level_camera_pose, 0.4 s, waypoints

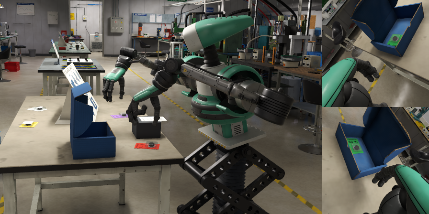R -196 326 1744, 0 100 0, -59 0 -81, 63, tips 15 8 124, 24 85 125, 6 86 125, -10 40 65, -22 39 59. L -44 323 1298, 2 100 0, 96 -2 -26, 52, tips 15 -13 124, 24 -80 125, 6 -80 126, -10 -40 66, -22 -39 59. Base. Camera 494, 1 20 98, 100 -3 0
R451582686500600500441500419063t500500500i500500500m500500500r500500500l500500500 L489581575502600500596498474052t500500500i500500500m500500500r500500500l500500500 B500500500

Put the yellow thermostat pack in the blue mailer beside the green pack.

Lm501500500l500500499 B491449621
